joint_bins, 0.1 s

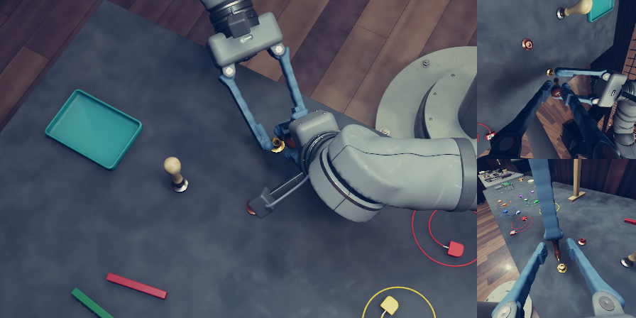R joints 45 17 -47 63 118 -70 -54, 628 39 73, 8 88 -47, 100 -9 0, 42. L joints 57 22 -50 65 114 -99 55, 630 67 101, -6 -58 -82, -7 -81 58, 19. Camera 840 388 945, -14 -36 -92, -86 50 -6

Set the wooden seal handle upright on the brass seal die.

127 129 129 128 129 127 127 87 128 128 128 128 128 128 128 0
